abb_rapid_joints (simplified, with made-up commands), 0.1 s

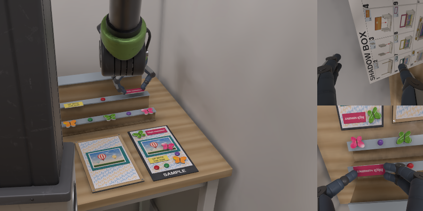R joints -2 18 67 -40 -78 -97, 592 -275 91, 0 0 -100, -24 97 0, 54, tips 0 -35 134, 12 36 136, -12 36 135. L joints 17 6 114 -13 -113 -19, 554 394 285, 67 23 -71, -74 9 -66, 126, tips 0 75 145, 12 -74 147, -12 -74 147. Torso joints 788. Camera -584 -170 740, 85 -14 -51, -13 -99 5
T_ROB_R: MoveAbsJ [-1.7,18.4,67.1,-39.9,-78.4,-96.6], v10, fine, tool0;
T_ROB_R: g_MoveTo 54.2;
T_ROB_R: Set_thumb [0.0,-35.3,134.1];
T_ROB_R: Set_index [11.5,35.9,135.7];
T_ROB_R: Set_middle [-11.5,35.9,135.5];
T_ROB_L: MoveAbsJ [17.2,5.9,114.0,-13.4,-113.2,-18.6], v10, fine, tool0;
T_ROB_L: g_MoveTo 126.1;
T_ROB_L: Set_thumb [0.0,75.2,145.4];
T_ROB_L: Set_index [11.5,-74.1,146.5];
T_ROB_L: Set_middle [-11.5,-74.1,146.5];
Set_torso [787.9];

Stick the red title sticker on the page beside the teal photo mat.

T_ROB_R: MoveAbsJ [-2.0,17.6,68.3,-39.8,-78.9,-96.7], v50, fine, tool0;
T_ROB_R: g_MoveTo 39.4;
T_ROB_R: Set_thumb [0.0,-28.4,132.3];
T_ROB_R: Set_index [11.5,30.0,134.7];
T_ROB_R: Set_middle [-11.5,29.0,133.8];
